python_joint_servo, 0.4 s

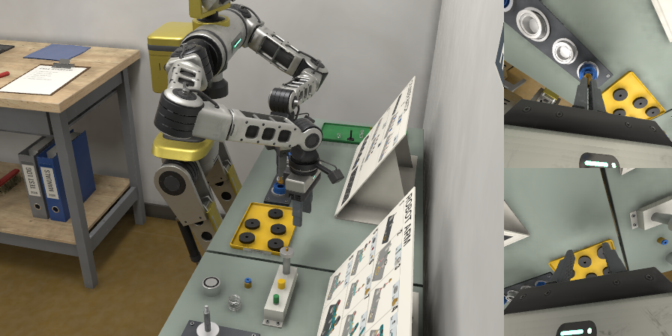R joints 104 80 -122 115 -96 72 -132, 353 -371 93, 0 0 -100, -23 -97 0, 52. L joints 63 -13 -89 90 64 -97 129, 265 -148 78, 0 0 -100, 46 -89 -1, 5. Torso joints 434. Base. Camera 476 -1458 821, -19 85 -48, 98 21 -1
right.servo_j([1.807, 1.398, -2.136, 2.007, -1.678, 1.250, -2.299])
right.gripper.move(0.052)
left.servo_j([1.104, -0.227, -1.548, 1.576, 1.120, -1.699, 2.243])
left.gripper.move(0.005)
torso.move(0.434)
base.move(0.000, 0.000, 0.000)

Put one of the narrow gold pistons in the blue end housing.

left.servo_j([1.098, -0.228, -1.555, 1.569, 1.113, -1.690, 2.238])
left.gripper.move(0.000)
